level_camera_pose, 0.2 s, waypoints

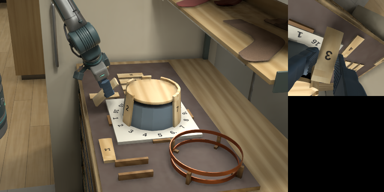R -116 574 1179, 19 85 49, -48 -35 80, 37. Base. Camera 701, 2 46 89, 100 -5 0
R471644545519585549452465580037 B500500500

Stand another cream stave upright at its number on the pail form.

R473643537526579555441468574027 B499500500
